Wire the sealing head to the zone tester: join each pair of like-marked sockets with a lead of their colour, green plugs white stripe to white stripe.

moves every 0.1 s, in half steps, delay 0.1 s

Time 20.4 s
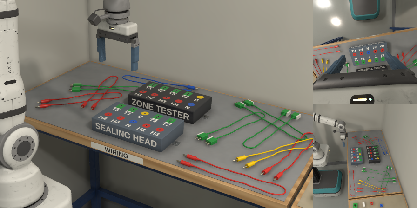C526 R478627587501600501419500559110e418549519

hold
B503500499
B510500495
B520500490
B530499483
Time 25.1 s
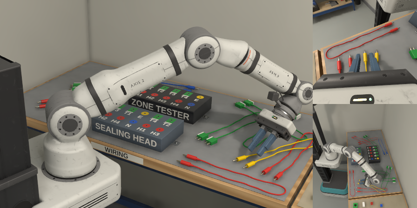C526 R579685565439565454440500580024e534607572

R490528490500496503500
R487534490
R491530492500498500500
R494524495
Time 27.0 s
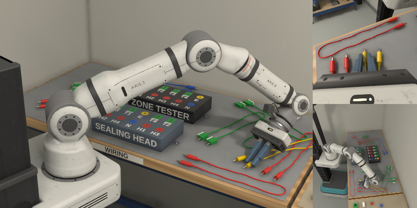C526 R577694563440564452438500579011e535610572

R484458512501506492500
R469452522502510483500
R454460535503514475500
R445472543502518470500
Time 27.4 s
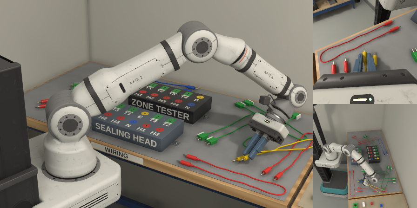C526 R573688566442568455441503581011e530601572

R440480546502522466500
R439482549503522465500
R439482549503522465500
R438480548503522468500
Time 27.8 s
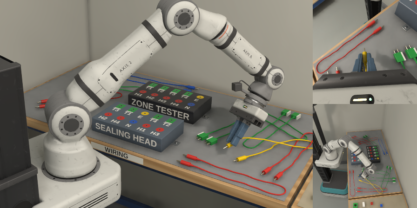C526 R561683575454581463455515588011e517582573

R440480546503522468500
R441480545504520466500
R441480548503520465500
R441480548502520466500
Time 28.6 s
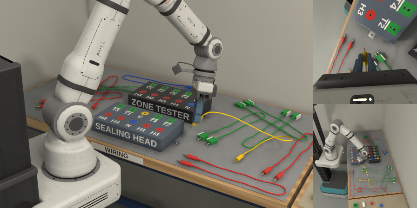C526 R536675595490596475495524597011e482559573

R441486545504520466500
R443490544504522466500
R443494544502522466500
R441496545502520466500
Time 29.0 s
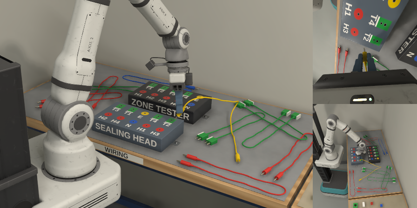C526 R524672605511597477515521597011e468554571

R441496545503520465500
R442494542504522466500
R442494542504522466500
R442496542502522466500
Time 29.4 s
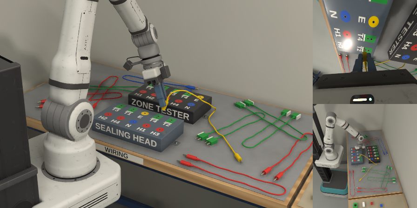C526 R512671615531592475534514593011e459552573

R448500540502522466500
R456506534504520469500
R469512522503512480500
R481516512
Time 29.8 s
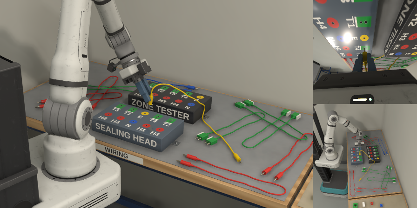C526 R501671623548583471549502587011e455554581

R494512505
R498504501
hold
hold
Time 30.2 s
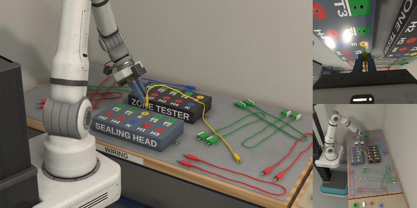C526 R498673625550581470551500586011e454555584

R497508500500500497500
R494514499500500493500
R494516499
R497512500
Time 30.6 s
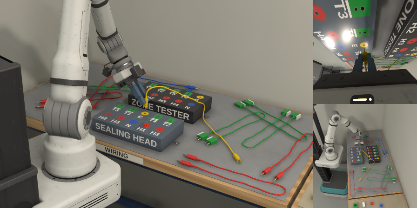C526 R498675624552580470551499586011e454556586

R500510500
R500510500
R500508500
R500508500
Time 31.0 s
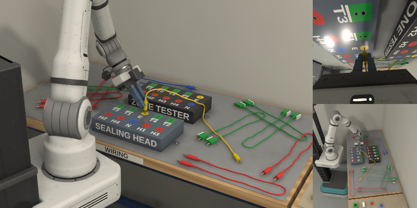C526 R497677625553580470551499586011e454557588

hold
hold
hold
R500514500
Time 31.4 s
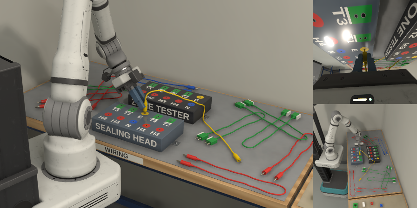C526 R497678625553579470551499586011e454557589

R502526499
R503528498
R505526496
R505522496
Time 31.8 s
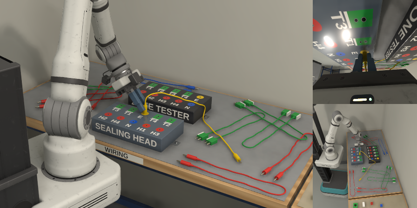C526 R497681625553579470551499586012e455558592

R505520496
R503510498
R502498499
R502496499
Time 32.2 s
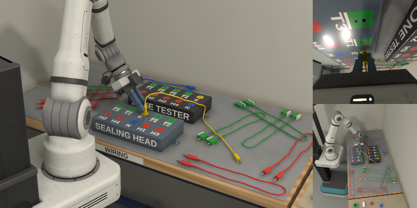C526 R497681625554578469551499586011e455559592

hold
hold
R502500499
R502506499500500500515
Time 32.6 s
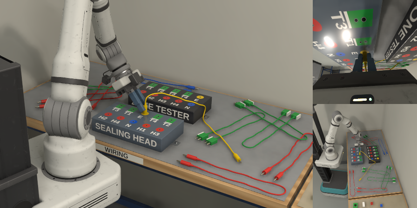C526 R497681625552580470551499586011e455558591

hold
hold
hold
hold
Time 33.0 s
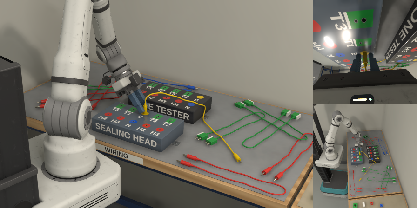C526 R497682625553580470551499586026e455558592

hold
hold
hold
R491484505
R483464511
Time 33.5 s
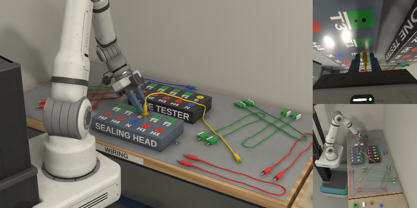C526 R497682625552580470551499586026e455558592

R477440513
R477426513
R488418507498500501500
R503420498496498505497
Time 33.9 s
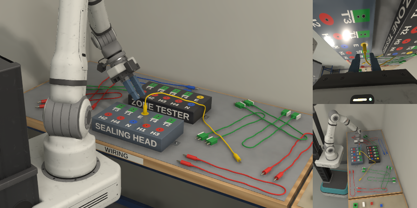C526 R493668627552580470551499586026e451555584

R529440485493494513500
R548462473490490523500
R562482465486488528500
R568492460485488529500
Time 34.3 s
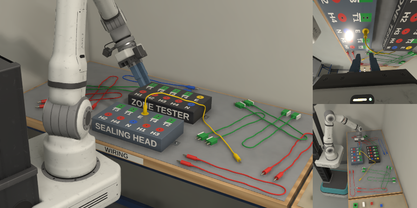C526 R499657623544584468546510588023e452552573

R571502458482488529500
R571508458479488529500
R571516458478486527500
R571526455475486527500
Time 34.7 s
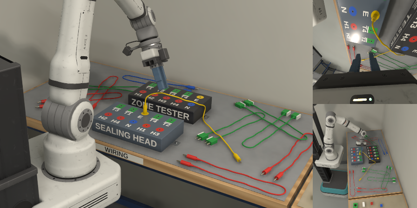C526 R514658614529587460534530589023e458552573

R571536455474486525500
R573542457474486522500
R568540458475486520500
R563536461475488517500
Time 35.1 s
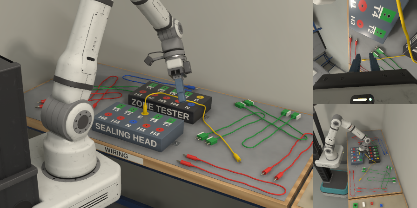C526 R529665605518583447517551584023e471557581

R548526471481490512500
R532518483486488511500
R513508490489464529500
R505502496486436551500
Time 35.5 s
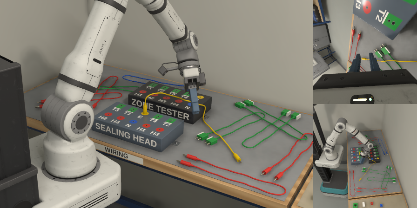C526 R538671599515577438503563578023e481563587

R502498499485422562500
R500498500483420563500
R500500500484420565500
R500500500484422565500
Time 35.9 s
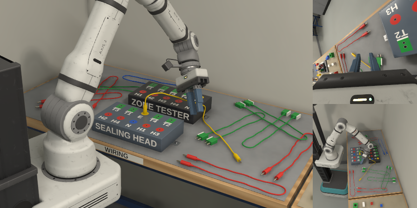C526 R539671599515577438437556554023e482563587

R500500500484422565500
R500500500485426559500
R508506494486450541500
R522512486489476521500
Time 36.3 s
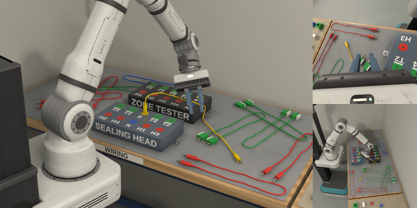C526 R539671599515577438403523505023e482563587

R544524476484486512500
R562532465479486511500
R574538458474482512500
R577540456471478512500
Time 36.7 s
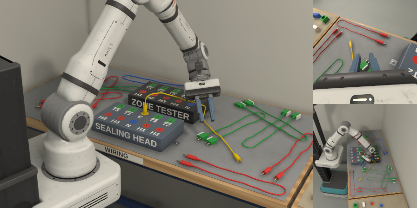C526 R549676593515569430401512491023e490569590

R573540457471476512500
R565538460475478510500
R547530466484486505500
R526522475
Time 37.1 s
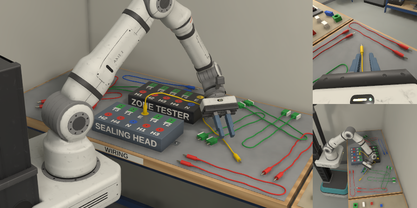C526 R564684584521557420403500475023e502580595

R511510489
hold
R500500500
hold
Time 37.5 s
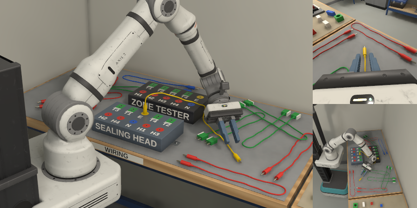C526 R566687582522556420404500474023e506582594

hold
hold
R507508480
R515516461501502502500
R516524455
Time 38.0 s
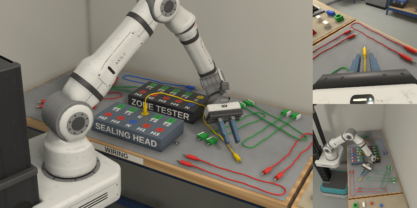C526 R566687581522556420404500474023e506582594

R510528464
R506526478
R505520486
R501514494
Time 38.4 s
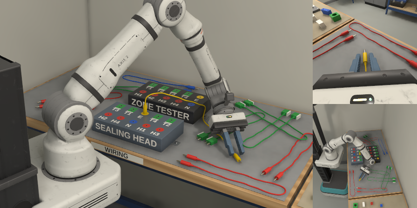C526 R569693573521556420403499474023e511585591

R499510498
hold
R500504500500500500477
hold
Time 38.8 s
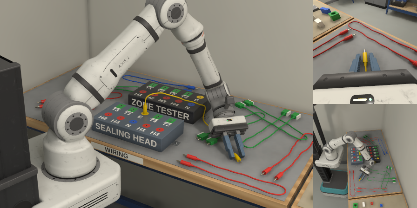C526 R569694572521556420403500475023e512586591

hold
hold
hold
hold
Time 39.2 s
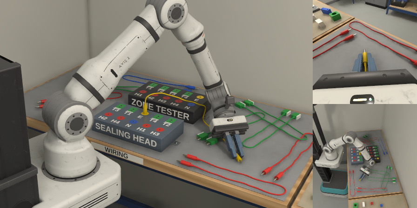C526 R569694572522556420403500474012e512586591

R497504500
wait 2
R497490502
R495474506503502500500
R493456523508508497500
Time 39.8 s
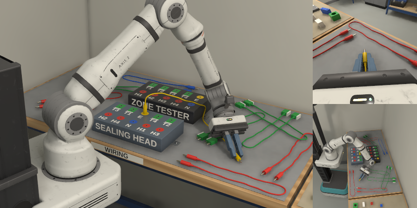C526 R569693573521556420403500475011e511586591

R485452542514514495500
R477462566520520493500
R471474580525524490500
R471480590529526488500
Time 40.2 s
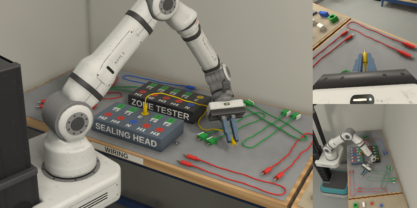C526 R565685583515564425401507486011e505580591

R472482592529526485500
R472482592531524484500
R472480592529520482500
R474480591531518481500
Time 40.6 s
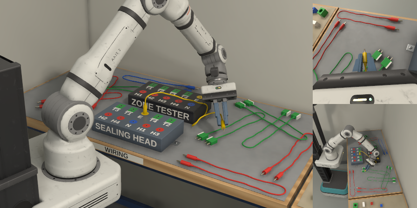C526 R560681602511577438402519506011e499577594

R475480592530518480500
R477482588529518478500
R479482581524516479500
R485486562519510483500
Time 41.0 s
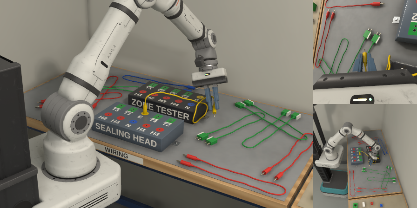C526 R555677622517587453408531524011e492573596

R490490543515512486500
R496494521516538478500
R499498506517568467500
R499500498521584461500
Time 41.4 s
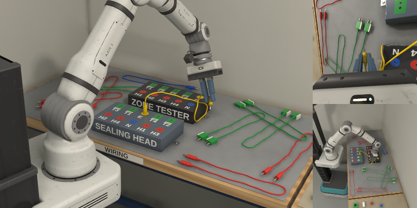C526 R553675629521589459421540546011e488571597

R499500498521588459500
R502500499521588459500
R500500500519588460500
R500500500521588459500
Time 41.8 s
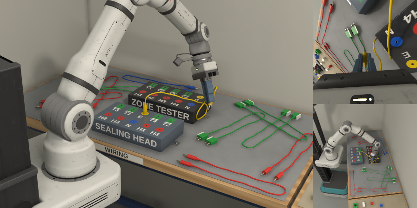C526 R553675629521589459477545586011e488571597

R498498501521582461500
R496496511516554472500
R495494526512526483500
R488488550514512482500
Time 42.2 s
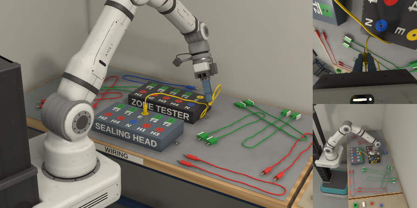C526 R552674631522589460530533590011e488571597

R483484569517512477500
R479484581519512473500
R480488586521514471500
R483496579518514471500
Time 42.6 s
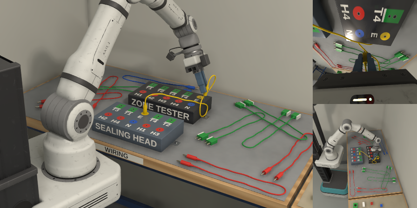C526 R549671646535588468543515589011e483571600

R486504567515514471500
R490512546508508481500
R494514525
R499510508502500499500
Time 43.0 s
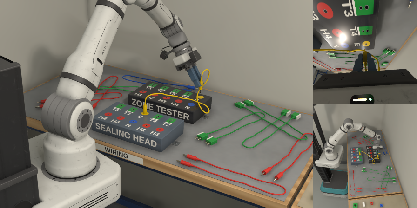C526 R546673658546584473551500586011e479573606

hold
hold
hold
R501506502
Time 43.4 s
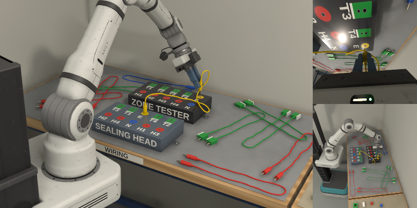C526 R546673659547584473551499586011e479574607

R504514502
R503516500
R500512500
R499508498
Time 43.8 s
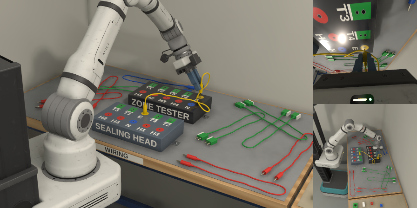C526 R547676659547584473551500586011e480575608

R500508500
R500510500
R500508500
hold
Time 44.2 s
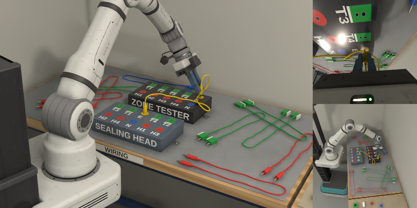C526 R547678659547584473551499586011e480576609

R499502498
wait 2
R499514498
R499526498
R500530497
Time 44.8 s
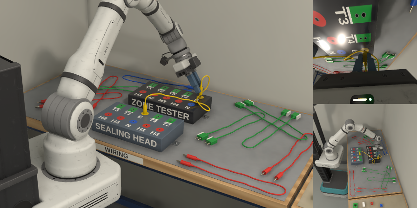C526 R547679659547584473551499586011e481577609

R502528496
hold
hold
R500514497
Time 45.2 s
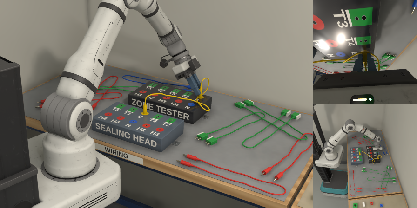C526 R547680659548584473551498586011e481577611

R499504498
R499500498
hold
hold
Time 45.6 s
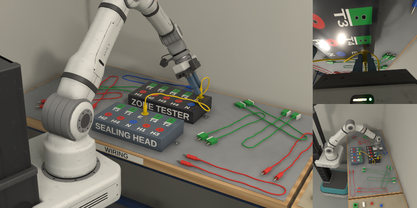C526 R547680659547584473551499586011e481577610

R499494498
R499486498
R499478498
R499474498
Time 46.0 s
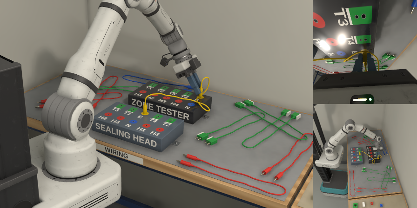C526 R547679659546584473551499586011e481577609

R499480498
R502488499
R511496491
R522502486
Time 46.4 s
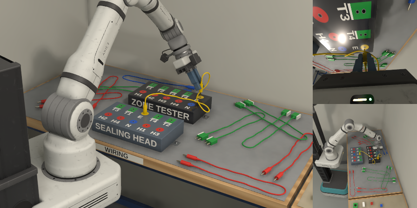C526 R547675659547584473551499586011e480575608

R517508489
R505508496
R492506503
R488502507
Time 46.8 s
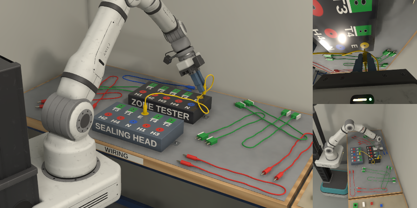C526 R550676657546584473551500586011e482575608

R487500510
R486498511
R483498511
R485500509
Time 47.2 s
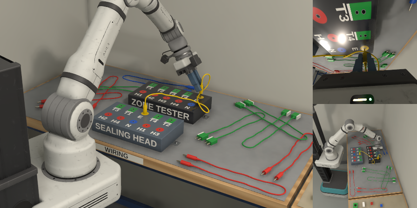C526 R547677659547584473551499586011e480576609

R495500504
R503500498
R508498494
R508498494
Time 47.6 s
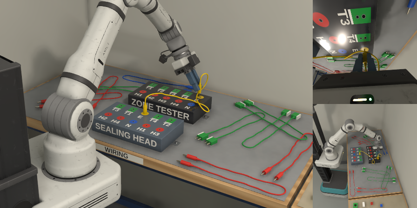C526 R546677659546584473551500586011e480576609

R505498496
hold
hold
R496484495
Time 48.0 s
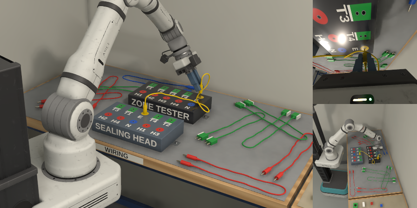C526 R547676659547584473551499586011e480576609

R491466489
R482450476
R473442465
R465446458
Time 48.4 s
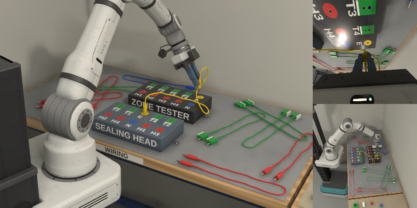C526 R544669656547584473551499586011e478572605

R461454459
R459468476
R461480492
R476492501
